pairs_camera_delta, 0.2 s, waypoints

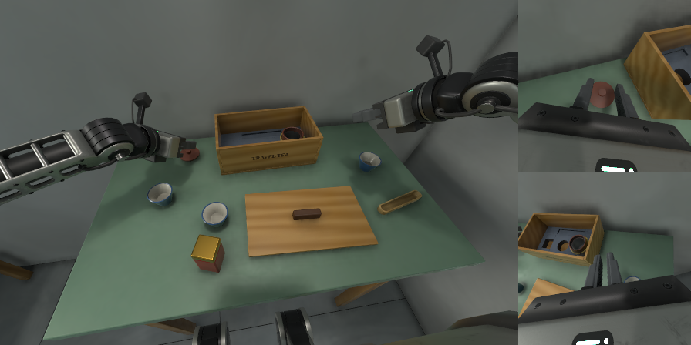R 227 -126 454, -39 -7 92, 86 -38 34, 10. L -203 -81 556, 28 -11 95, 93 28 -24, 39. Base. Head -9 49. Camera 417, 0 -66 -75

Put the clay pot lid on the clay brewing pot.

R: position x=+0 y=+0 z=+0 grip=+1 | L: position x=+0 y=+13 z=+14 | base forward=+0 left=+0 turn_left=+0.0
